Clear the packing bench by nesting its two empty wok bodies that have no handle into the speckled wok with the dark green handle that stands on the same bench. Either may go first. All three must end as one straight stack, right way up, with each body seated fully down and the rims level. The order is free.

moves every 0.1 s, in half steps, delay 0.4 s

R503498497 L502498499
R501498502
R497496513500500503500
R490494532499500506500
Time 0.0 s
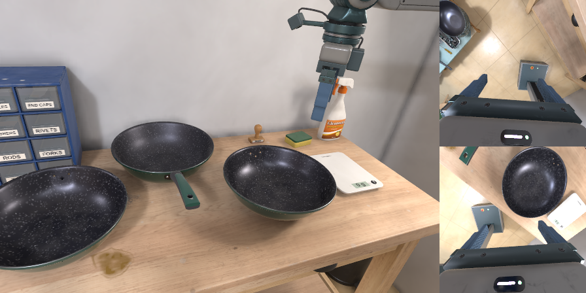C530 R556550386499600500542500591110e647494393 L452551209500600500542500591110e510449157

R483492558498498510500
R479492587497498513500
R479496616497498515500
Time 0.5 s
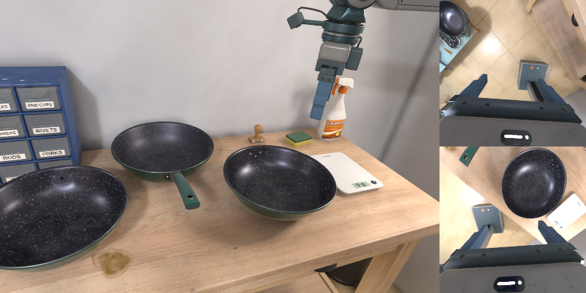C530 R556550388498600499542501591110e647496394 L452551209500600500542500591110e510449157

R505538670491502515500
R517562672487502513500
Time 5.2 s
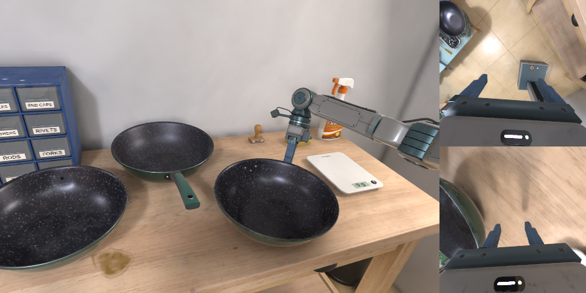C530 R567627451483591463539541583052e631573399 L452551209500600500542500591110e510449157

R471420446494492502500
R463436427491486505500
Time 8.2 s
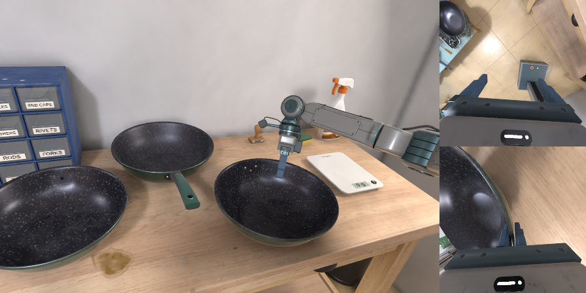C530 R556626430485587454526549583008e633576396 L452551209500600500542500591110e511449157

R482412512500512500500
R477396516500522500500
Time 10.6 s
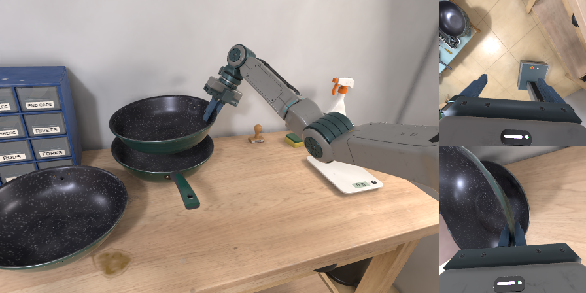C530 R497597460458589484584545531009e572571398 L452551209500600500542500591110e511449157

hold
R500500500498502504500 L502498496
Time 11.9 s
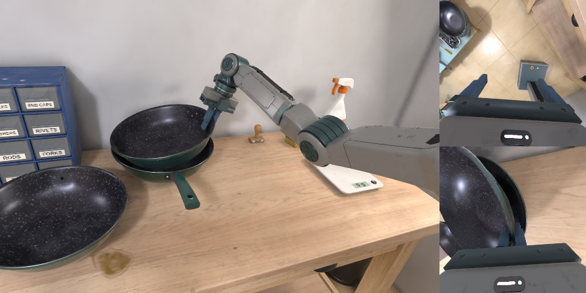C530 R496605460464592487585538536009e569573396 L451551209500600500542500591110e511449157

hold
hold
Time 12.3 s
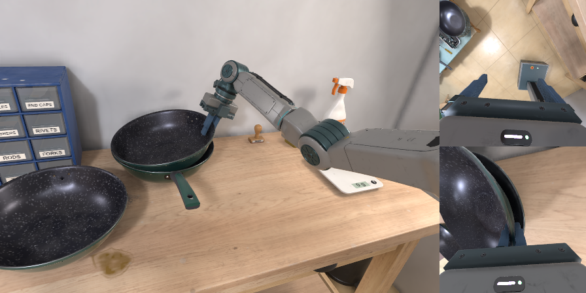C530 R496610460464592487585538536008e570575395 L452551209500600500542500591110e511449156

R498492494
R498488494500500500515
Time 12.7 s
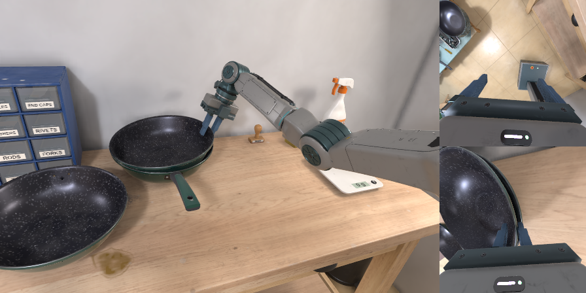C530 R497610460463592487585539536022e570575395 L452551209500600500542500591110e511449157

R507490499
R510492500498500501515
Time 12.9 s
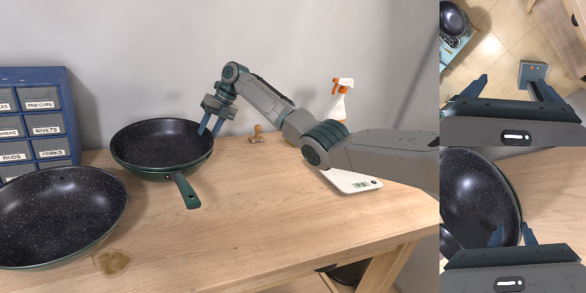C530 R497610460463592487585539536038e570575395 L452551209500600500542500591110e511449157

R511494501
R514492501
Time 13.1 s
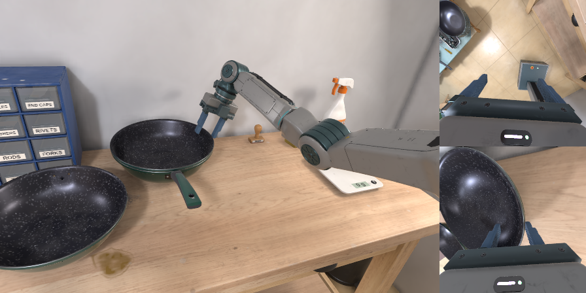C530 R496609460463592487585539536054e570575395 L452551209500600500542500591110e511449157

hold
R507494499
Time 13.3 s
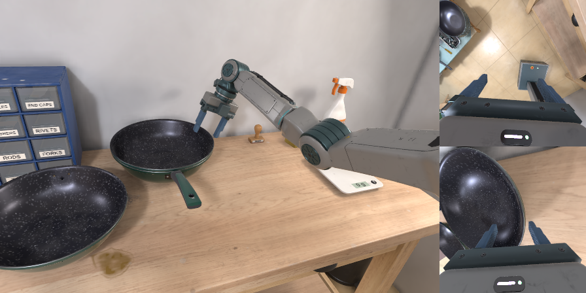C530 R496608460463592487585539536069e570575396 L452551208500600500542500591110e511449157

hold
hold
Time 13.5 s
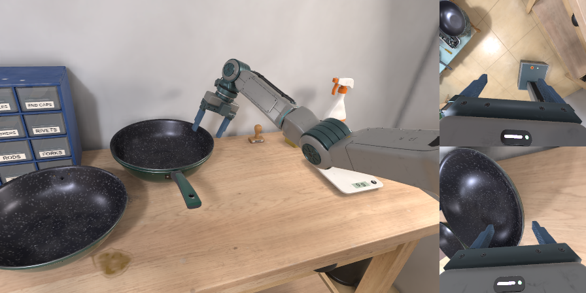C530 R497608460463592486585540536084e571575396 L452551209500600500542500591110e511449157

hold
R499482493
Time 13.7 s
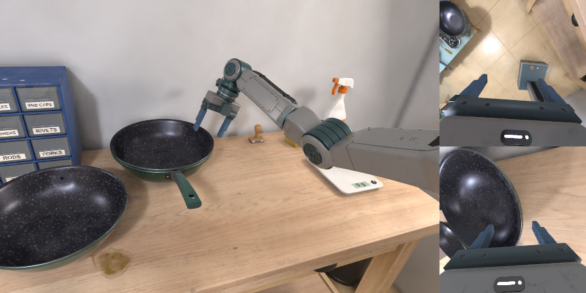C530 R498608461463592486584540536084e571575396 L452551209500600500542500591110e511449157

R494468487
R482456468500498500500
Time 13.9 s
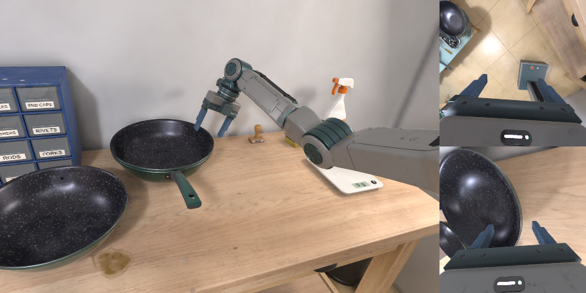C530 R498608461463592486584540536084e571575396 L452551209500600500542500591110e511449157

R467452447
R448454421500496500500
R433460400500496500495
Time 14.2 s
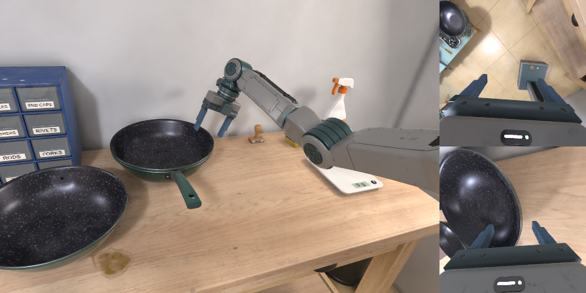C530 R498607461463592486584540536084e571575396 L452551209500600500542500591110e511449157

R424470386
R419478380500496500484
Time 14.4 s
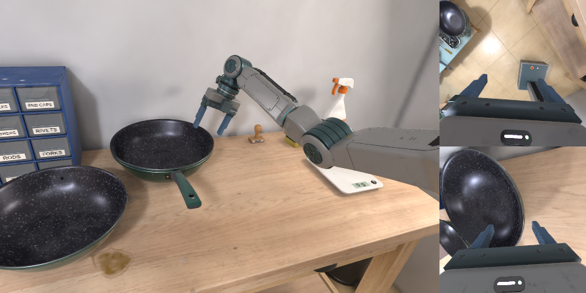C530 R497604459463592486584540536084e571574396 L452551209500600500542500591110e511449157

R418488378498496501500
R417492377497496500490
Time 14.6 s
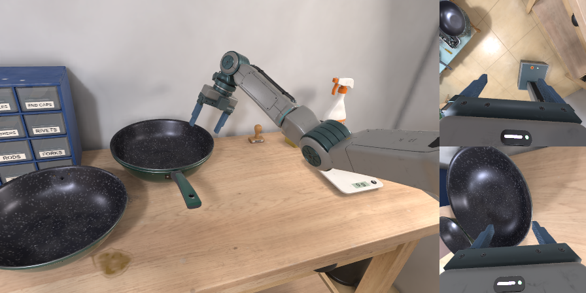C530 R494601454463592486584540536084e570576395 L452551209500600500542500591110e511449157

R418498376497496500500
R418502376497496500494
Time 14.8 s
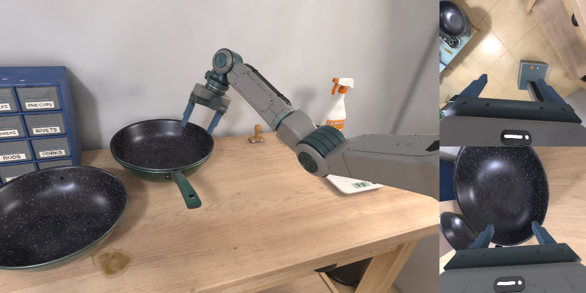C530 R488598446463592486584540537079e567579392 L452551209500600500542500591110e511449157

R418508376498496501500
R417512377498496501500
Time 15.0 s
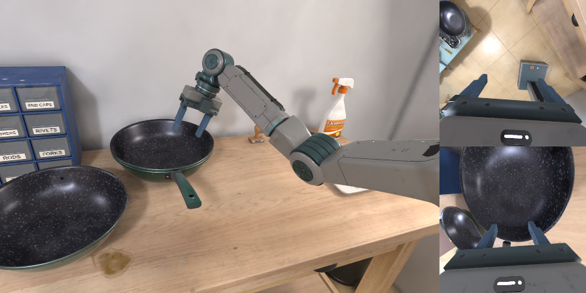C530 R481597436463592485583540538068e563583388 L452551209500600500542500591110e511449157

R419518380498496501500
R423524385498496501500
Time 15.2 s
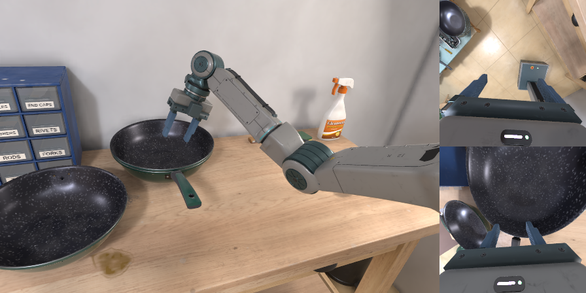C530 R474597426463592484583540539058e558585384 L452551209500600500542500591110e511449157

R432528398498496501500
R443530415500496500500
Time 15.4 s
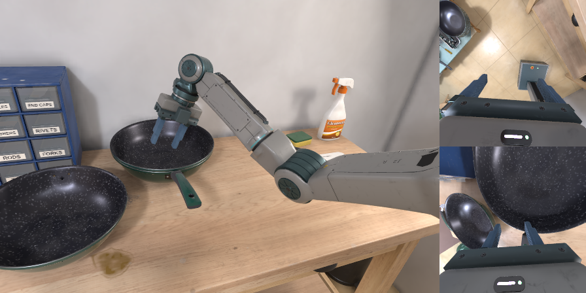C530 R468598417464592483583540539052e553588378 L452551209500600500542500591110e511449157

R460530439
R477530459
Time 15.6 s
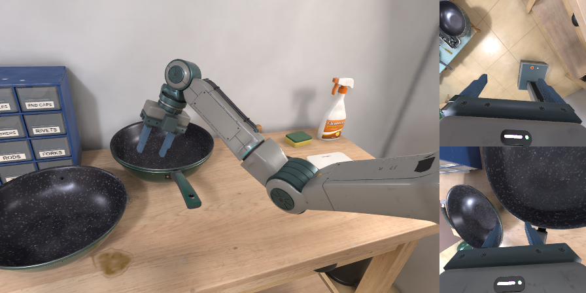C530 R461599407464592483582540540052e548591372 L452551208500600500542500591110e511449157

R489520478
hold
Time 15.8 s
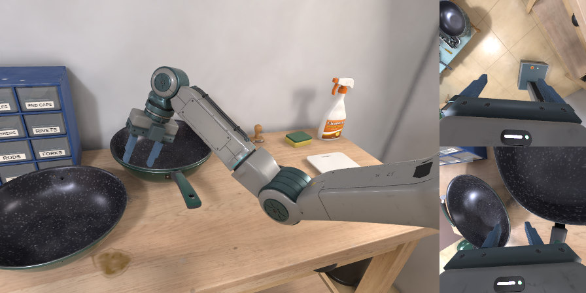C530 R455602398464591482582541541052e544593366 L452551208500600500542500591110e511449157

R500502497498500501500
hold
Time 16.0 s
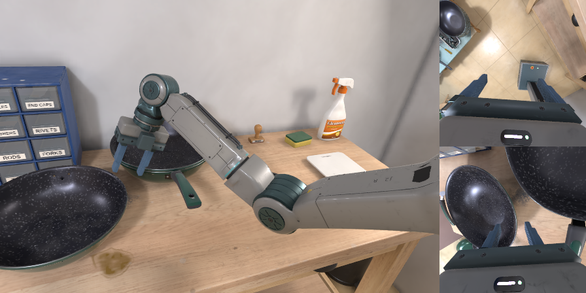C530 R451604392464592482581540542052e541594362 L451551208500600500542500591110e511449157

hold
hold
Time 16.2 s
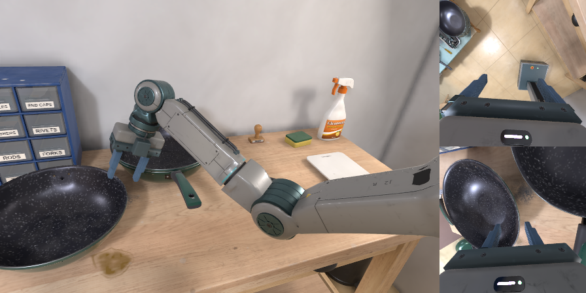C530 R449606390464592482581540542052e540595360 L451551208500600500542500591110e511449157

hold
hold
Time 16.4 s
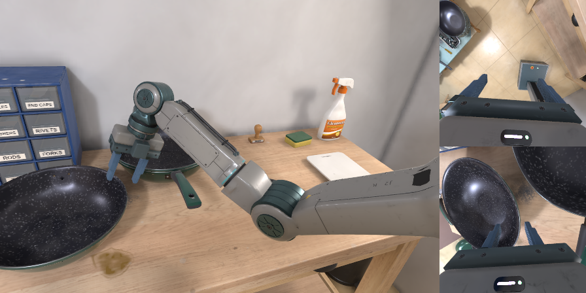C530 R449607390464591482581540542052e540595359 L452551208500600500542500591110e511449157

R504498502
hold
R503498503
hold
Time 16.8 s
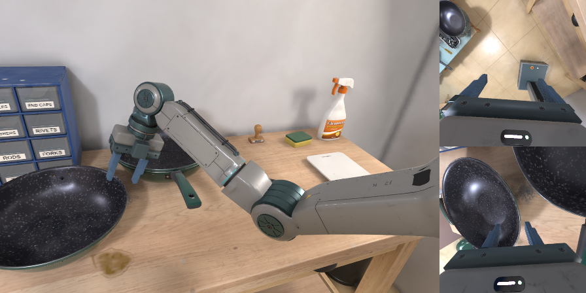C530 R449607390464591481581541542052e540595359 L452551208500600500542500591110e511449157

hold
R503498500
hold
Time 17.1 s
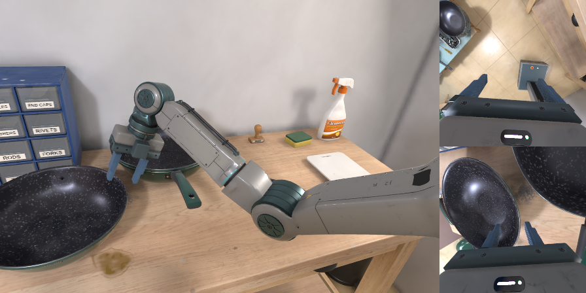C530 R449607390464591481581541542052e541595360 L452551208500600500542500591110e511449157

hold
R500510497
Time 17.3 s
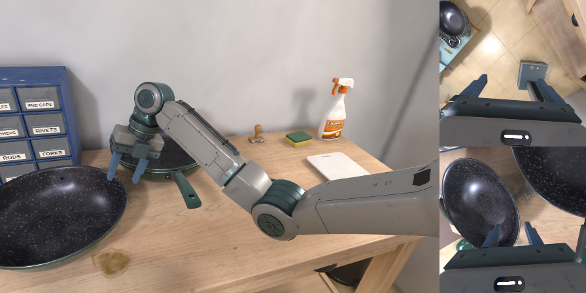C530 R449607390464591481581541542052e541595360 L452551208500600500542500591110e511449157

R498524494
R494546489
R491562489
R488572489
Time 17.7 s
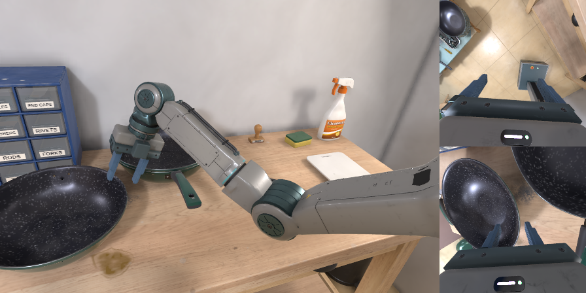C530 R449607390464591481581541542052e541595360 L452551208500600500542500591110e511449157

R490574490
R492564494
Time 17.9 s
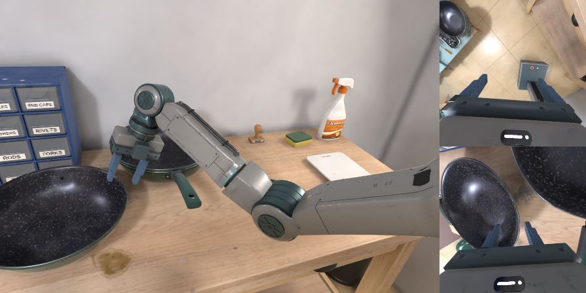C530 R449609390464591481581541542052e541596359 L452551208500600500542500591110e511449157

R496548495
R497528497
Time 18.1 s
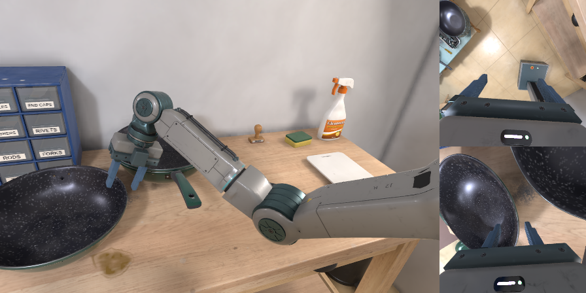C530 R448613389464591481581541542052e541597358 L452551208500600500542500591110e511449157

hold
hold
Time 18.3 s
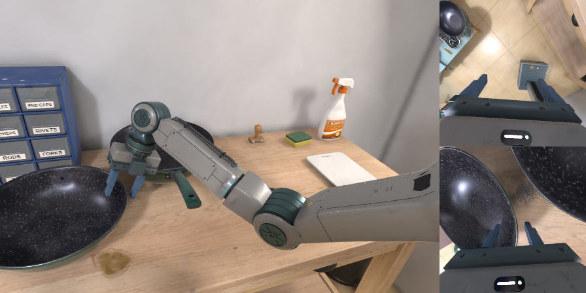C530 R447620388464591481581541542052e542599356 L452551208500600500542500591110e511449157

hold
hold
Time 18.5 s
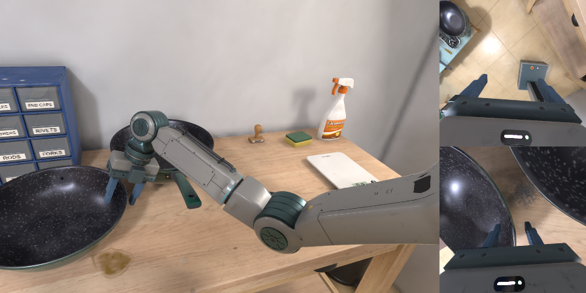C530 R446624388464591481581541542052e542600355 L452551208500600500542500591110e511449157

R503498500500500500460
R503498500500500500460
